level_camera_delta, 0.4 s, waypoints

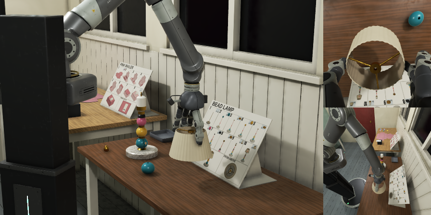R 115 541 1876, -1 100 0, -34 0 94, 127, tips 0 -80 176, 30 101 175, 0 70 178, -30 96 176. Base. Camera 749, 0 23 97, 100 0 0

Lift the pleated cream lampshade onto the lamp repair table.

R521581465500507499485t500517503i500506496m500475501r500500500 B500500500
